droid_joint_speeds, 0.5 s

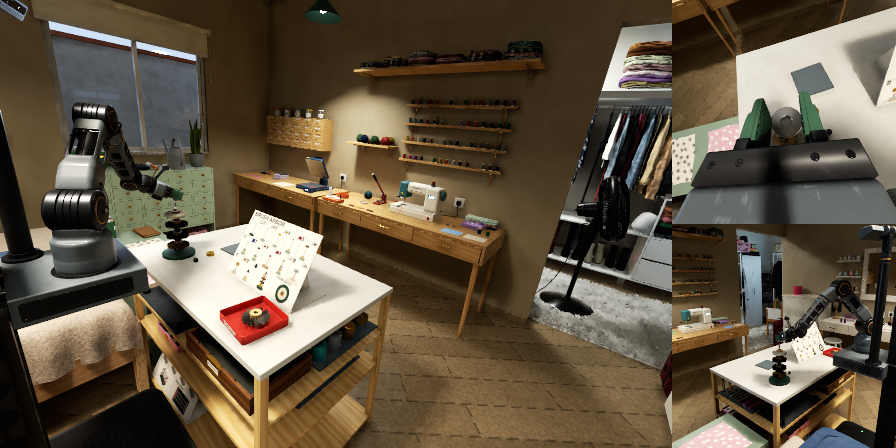R joints -59 35 104 -92 56 -45, 464 377 1078, 91 -9 -41, -10 -99 0, 36. Torso joints 590. Base. Camera -70 -1037 1428, 72 62 -31, 67 -74 8

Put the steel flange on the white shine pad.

[-0.05, 0.03, -0.06, 0.04, 0.02, -0.03, 1.00, 0.000, 0.000, 0.000, 0.000]
